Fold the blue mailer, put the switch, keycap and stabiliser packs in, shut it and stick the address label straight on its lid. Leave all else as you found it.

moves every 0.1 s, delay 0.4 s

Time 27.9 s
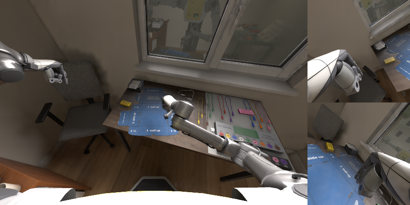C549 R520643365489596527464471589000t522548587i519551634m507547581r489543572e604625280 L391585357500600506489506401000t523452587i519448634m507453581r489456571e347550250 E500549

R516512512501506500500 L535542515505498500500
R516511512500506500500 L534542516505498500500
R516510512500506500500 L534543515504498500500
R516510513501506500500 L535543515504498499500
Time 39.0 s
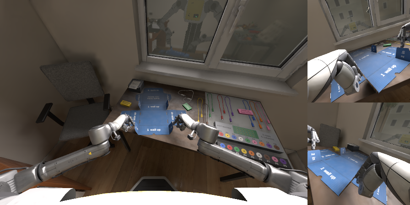C549 R536657340457589517472468591000t522548587i518554635m507547581r489543572e632615253 L467657339543589518473531409000t523452587i518447635m507453581r489456571e371614253 E500549

R481513499504486493500i501493497 L519511501504514507500i501504499
R483508498505485493500 L517508499505515507500e506489527
R486511497506485493500i500500501 L514510497506515506500i500499500e506490525
R488513498506486494500i500501501 L512513498506513506500i500500499
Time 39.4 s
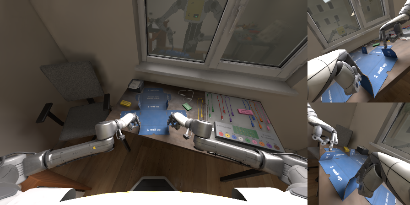C549 R527658340464592514452469582000t523548587i519551634m507547581r489543572e631611265 L476658338535593514453530417000t523452587i519450634m507453581r489456571e371610265 E500549

R491516499506490494500i499502501 L509516499506510506500i499497501
R495513499506496495500i499502501 L505513499506504505500i499496501
R502496499504505497500e497507494 L498495499504494503500
R509477501501514499500e502503490 L490475501502485502500i499499500
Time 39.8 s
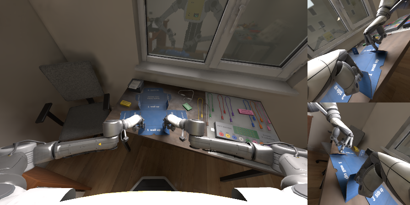C549 R520664339471595514433470568000t523548587i520544631m507547581r489543572e628609274 L482663338529595514434530431000t522453587i520453633m507453581r489456571e374607275 E500549

R513469506500518500500i500501500 L485467507500481501500i499498500
R516473511500518500500 L482471513500480500500
R520478517500518500500 L481478520500481500500
R523482521500519500500i500502501 L484485525500483500500i500498501
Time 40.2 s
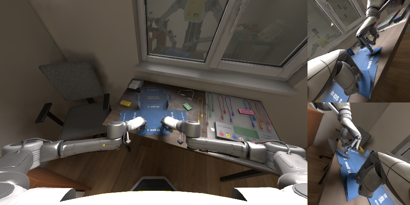C549 R519667338477595519427470562000t522547587i519548633m507547581r489543572e626610275 L484667338523595520429530436000t522453587i519451633m507453581r489456571e377609275 E500549

R529489522499517502500 L500496527500488500500e515508514
R535498521499515505500 L518508528e526513522
R543506519498514508500i499502501 L532518528i499498501e536517525
R548511517498513510500 L538523527501501501500e540518523
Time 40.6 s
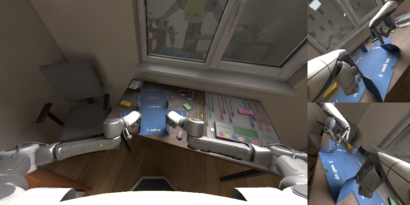C549 R524657343482595523442470576000t522547587i519548633m507547581r489543572e627611272 L478656342517596524446530421000t522453587i519452633m507453581r489456571e376610273 E500549

R549514516498512510500 L534525522501502500500e537516517
R549515515498512510500 L525526516e530514510
R547514515498512510500 L513527508
R545514515499512510500 L504526502501501500500
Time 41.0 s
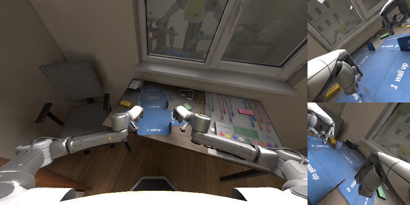C549 R540655353482595525466470589000t522548587i519550634m507547581r489543572e630611267 L482658355514596526457529414000t522452587i519449634m507453581r489456571e386615280 E500549

R536517512499509508500 L500517499
R525520508499506505500
R513523505500504502500
R503523502 Li500498501
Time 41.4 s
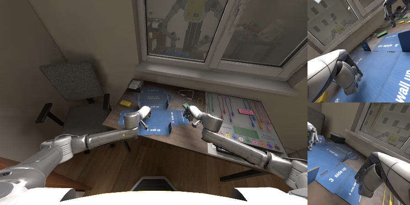C549 R560661360472592526487470594000t522548587i519550634m507547581r489543572e634610256 L493669363513596526455529415000t522452587i519449634m507453581r489456571e398621285 E500549

R499515499
R499505499
hold
Ri500502501
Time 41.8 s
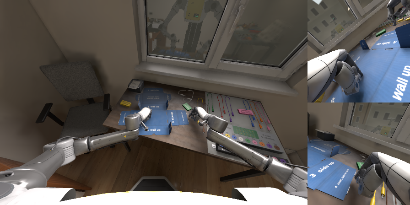C549 R571669364466590527499471596000t522548587i519550634m507547581r489543572e632614252 L493672364514595527455530416000t522452587i519450634m507453581r489456571e399623284 E500549

R499500500
R497500501e501498505 Li499498501
R494500502i499502501e500499506
R493500502e498502506 Li499497501
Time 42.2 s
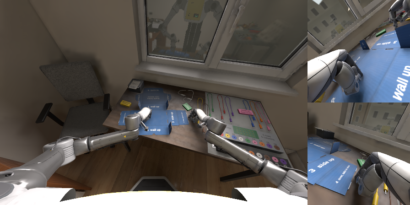C549 R571673364466590528499470595000t522548587i519550634m507547581r489543572e629617251 L493672364514595527455531416000t523452587i519449634m507453581r489456571e399623284 E500549

R493500502e497502504
R495498501500499503500e499500503
R497496500500498506500e502497501
R497493500500498507500i499503501e504496501 Li499496501
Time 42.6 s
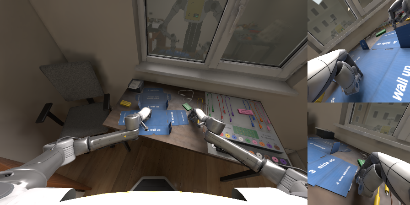C549 R570673365467590528499470595000t522548587i519552635m507547581r489543572e629617252 L493672364514595527455531416000t523452587i519450634m507453581r489456571e399623284 E500549

R496491500500498506500e504495502
R494487500500498504500e505494503
R492484500500498503500 Li499495502
R488481500 Li499494502
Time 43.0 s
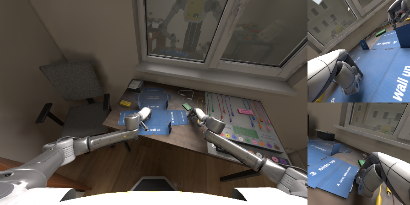C549 R569672365462588527499470595000t522548587i519551634m507547581r489543572e629617253 L493672364514595527455530416000t523452587i519450634m507453581r489456571e399623284 E500549

R484479500
R479480499
R475483499
R472487499500500500500
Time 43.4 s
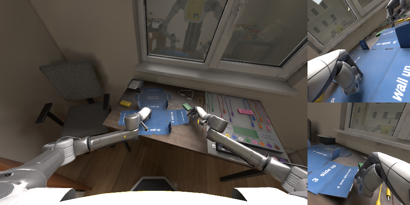C549 R568667365457586526499470596000t522548587i518552635m507547581r489543572e632614253 L493672364514595527455531416000t522452587i519449634m507453581r489456571e399623284 E500549

R472490500500500499500i500501500
R483493500499500498500
R498495500499500498500
R515500500i499503501
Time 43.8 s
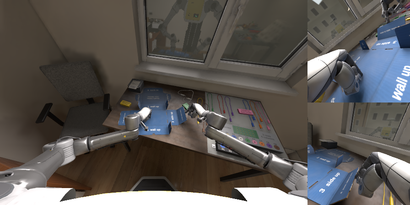C549 R561658366457586527499470595000t522548587i518552635m507547581r489543572e633612256 L493672364514595527455531416000t523452587i519448635m507453581r489456571e399623284 E500549

R526505500i500499500
R529515499i500497499e508493491
R526522500i501497499e503499491
R518523500i500499500e498505493
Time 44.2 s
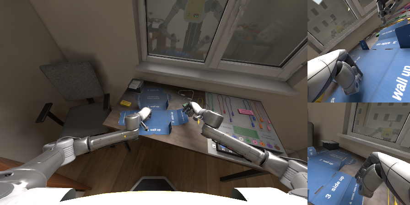C549 R557655365459587527499470596000t522548587i518553635m507547581r489543572e632612258 L493672363514595527455531416000t523452587i519449634m507453581r489456571e399623284 E500549

R509518500e495507496
R503510499
hold
hold
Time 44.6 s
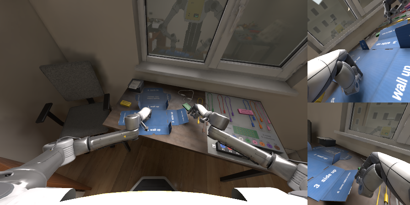C549 R568661365459587526499471596000t522548587i519551634m507547581r489543572e635610255 L493672364514595527455531416000t523452587i519448634m507453581r489456571e399623284 E500549

hold
hold
hold
R499499500
hold
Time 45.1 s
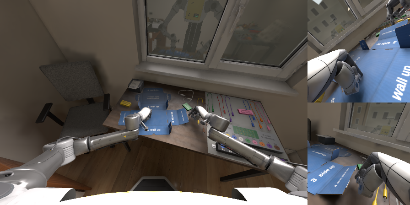C549 R570666365459587527499470596000t522548587i519551634m507547581r489543572e634612253 L493672364514595527455531416000t523452587i519448634m507453581r489456571e399623284 E500549

R499500500
R499500500
hold
R499500500
R497505501
R494509501
R489507500
R486501500
R485493500
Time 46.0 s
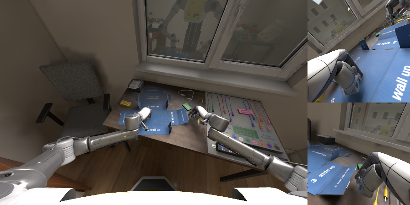C549 R570666366459587527499470596000t522548587i519551634m507547581r489543572e633612254 L493672364514595527455531416000t523452587i519448634m507453581r489456571e399623284 E500549

R486488499500499500500
R488487499500495500500
R488488500500491500500
R488488502500489500500
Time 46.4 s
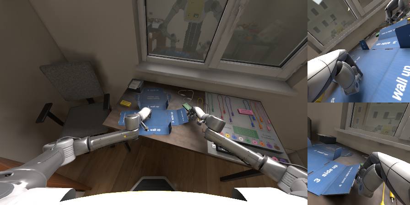C549 R565669366459587527499470596000t522548587i519551634m507547581r489543572e630615254 L493672364514595527455531416000t523452587i519448634m507453581r489456571e399623284 E500549

R488490501500489500500i500502501
R488492501500490499500 Li499495502
R488493500500492497500
R486489500501492495500
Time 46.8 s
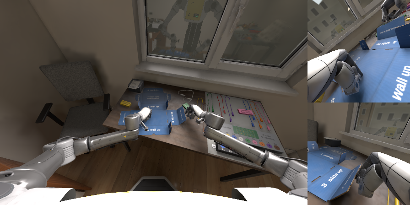C549 R560663366457587523491470595000t522548587i519551634m507547581r489543572e632612258 L493672364514595527455531416000t523452587i519448634m507453581r489456571e399623284 E500549

R484485500502492492500
R481483500504491489500 Li499494502
R477483499504492488500i500499500
R475483498504496487500e494490524
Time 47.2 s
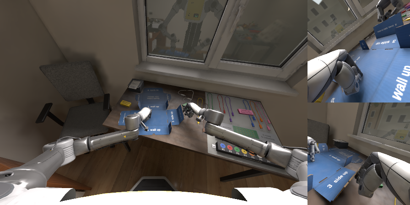C549 R555660366457588518478470593000t522548587i519552635m507547581r489543572e636604266 L493672363514595527455530416000t523452587i519449634m507453581r489456571e399623284 E500549

R474485498505501487500e489500521
R474488498506504487500
R477490498506504488500i499501500
R492489499503503492500
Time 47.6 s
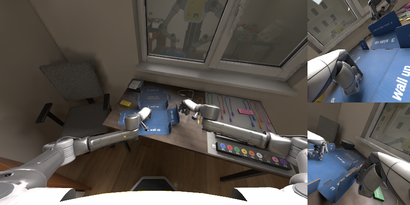C549 R548654366469593518463470588000t522548587i519552635m507547581r489543572e636597275 L493672363514595527455531416000t523452587i519448634m507453581r489456571e399623284 E500549

R509486499 Li499495501
R520480500i499503501
R522478500 Li499497501
R514485500 Li499496502
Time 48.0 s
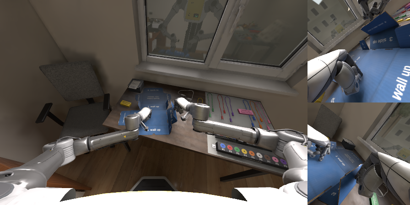C549 R540649366485595526461470587000t522548587i519550634m507547581r489543572e631599282 L493672363514595527455531416000t523452587i519448635m507453581r489456571e399623284 E500549

R505495500i499502501
Ri499500500
R500500500i500499500
hold
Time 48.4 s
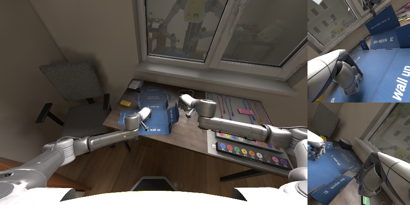C549 R546642365488596527462470587000t522548587i519551634m507547581r489543572e635592282 L493672363514595527455531416000t523452587i519448634m507453581r489456571e399623284 E500549

hold
hold
R500500499
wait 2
R500500500
hold
Rt500500502i500503501
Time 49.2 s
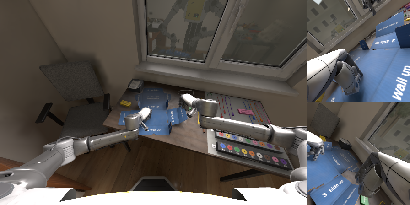C549 R547641365488596527462471588000t522548587i519552635m507547581r489543572e637591281 L493672363514595527455531416000t523452587i519449634m507453581r489456571e399623284 E500549

Rt498500516i498518504
Rt493483539i497539504 Li499494502
Rt488454544i498550500
Rt489447528
Ri501523495
Rt497482498 Li499495501
hold
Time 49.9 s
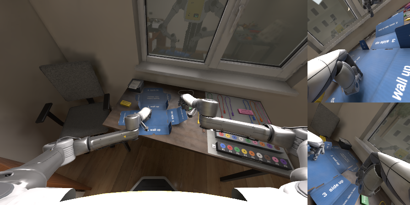C549 R547641365488596527462471588000t522548597i517563637m507547581r489543572e637591281 L493672363514595527455531416000t523452587i519449634m507453581r489456571e399623284 E500549

Li499497501
Li499496502
Rt500499500 Li499496501
hold
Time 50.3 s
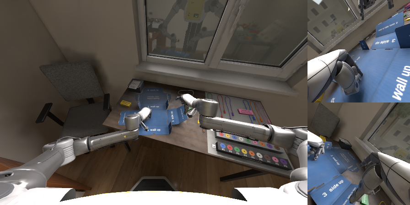C549 R547641365488596527462471588069t509493634i517611635m507547581r489543572e637591281 L493672363514595527455531416000t523452587i519448635m507453581r489456571e399623284 E500549

Li499495501
Rt500501500i499497501 Li499493502
R493501500500494498500t501504501i500491502 L500491500
R484503500500487496500t501507501i500488501 L499473501499499500500
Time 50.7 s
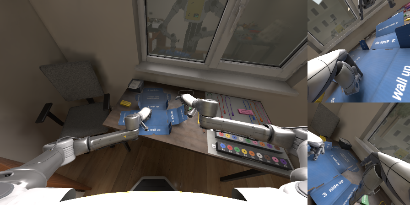C549 R547641365488596527462471588073t509490633i517612634m507547581r489543572e637591281 L493672363514595527455531416000t523452587i519449634m507453581r489456571e399623284 E500549

R477503500500483494500t502510501i500487501 L491462502500497500500i500498501e487482513
R475503499499481494500i500489499 L478466500500494500500i500502500
R475503498499481494500i500491500e490478529 L463475499500491500500
R476504498499481494500t501504499i500497500 L450484498500488500500i500503499
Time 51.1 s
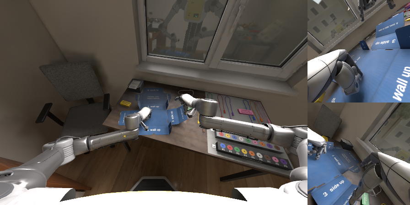C549 R546641365488596526456471585068t509492633i516606636m507547581r489543572e636590282 L493669363514595527455530416000t522452587i518446635m507453581r489456571e399622284 E500549

R476504499499481494500t501507499i500497500 L444488498500487500500
R476504500499482495500t502509500 L443490498500487500500e471489479
R475504499499482495500t500502500i500494500m500500499 L445492498500487499500e472487478
R476504499499481494500t500499500i500499500 L446496498499488497500e473488475
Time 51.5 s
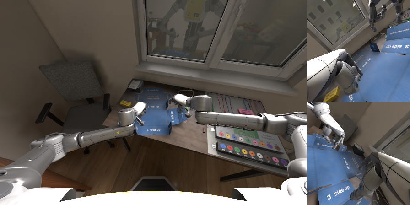C549 R536643365490597522433477570052t510501634i516592635m507547581r489543572e633584291 L482657363511595528464530412000t523452587i519448634m507453581r489456571e391616285 E500549

R476504499499481494500t501502500i500501500 L448503498499490493500e475489470
R476504499499482494500 L451510498499493488500
R475504499499481494500m500500501 L455515499499495485500
R476504499499481494500t500502500i500496500m499500500 L457520499499496483500
